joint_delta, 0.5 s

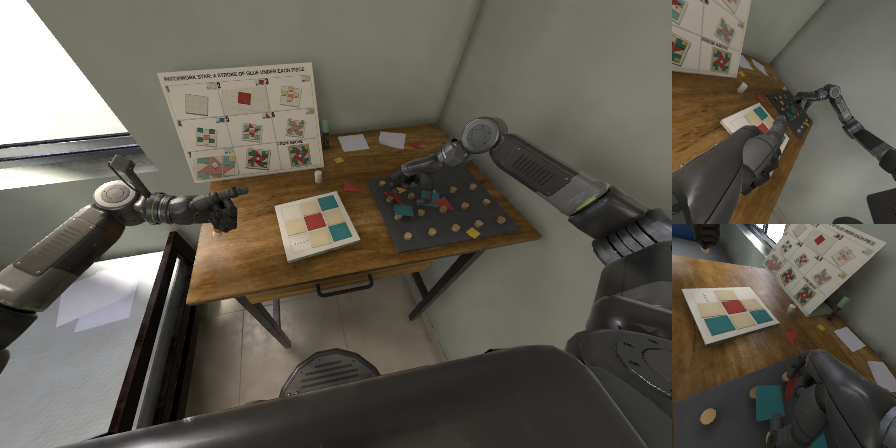R joints 57 63 -53 97 95 -68 -9, 456 -279 1030, -21 13 -97, 76 65 -8, 34, tips 15 13 111, 16 81 111, 6 43 75, -10 40 66, -22 39 60. L joints 47 54 -51 94 139 -70 13, 373 133 1108, -71 -68 -17, -70 68 20, 0, tips 54 -100 78, 23 -47 56, 6 -37 55, -12 -35 50, -28 -39 63. Torso joints 388. Base. Head -10 52. Camera 66 -14 1473, 60 -11 -79, -17 -98 0

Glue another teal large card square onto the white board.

R522442503382608398245500t500501500i499500500m500500499r499500500l500500500 L500500500499500500500500t500500500i500498499m500496500r500498498l500499498 B500500500 E500499
